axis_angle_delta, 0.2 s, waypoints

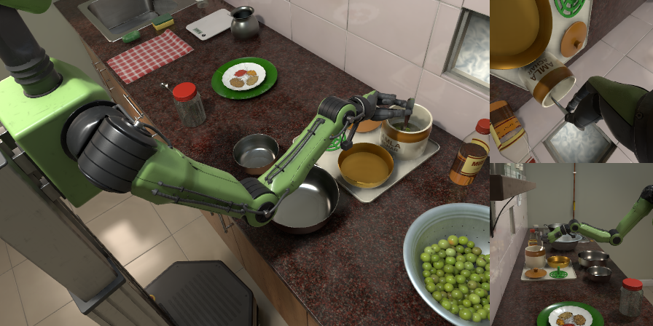R 718 -339 183, 67 -73 -16, 62 66 -43, 0, tips 16 40 124, 21 53 126, 2 48 123, -10 38 59. Base. Camera -9 -661 894, 36 55 -76, 73 -67 -15

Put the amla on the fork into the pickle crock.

position: 0.2 0.0 1.8; rotation: -0.43 0.15 -0.89 0.1; thumb: -0.1 2.5 -1.2; index: -0.2 -1.6 -0.7; middle: 0.2 -1.0 -0.6; ring: 0.0 0.0 0.0
base: 0.0 0.0 0.0
